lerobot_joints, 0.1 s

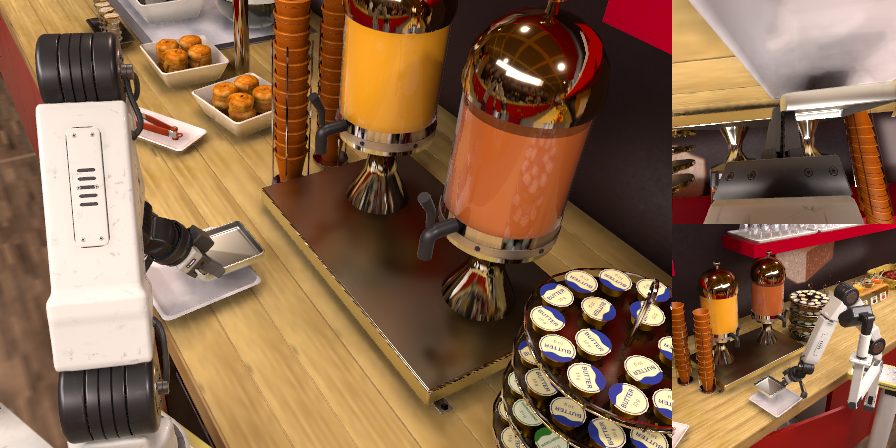R joints -47 30 128 -85 37 145, 454 203 21, 60 -23 -77, 36 93 0, 2. Camera -121 -408 785, 65 43 -62, 59 -81 5
{"j1.pos": -46.9, "j2.pos": 30.0, "j3.pos": 128.2, "j4.pos": -84.5, "j5.pos": 36.6, "j6.pos": 145.1, "grip.pos": 3}

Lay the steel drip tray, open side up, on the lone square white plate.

{"j1.pos": -50.6, "j2.pos": 33.2, "j3.pos": 127.8, "j4.pos": -86.3, "j5.pos": 37.2, "j6.pos": 149.7, "grip.pos": 1}
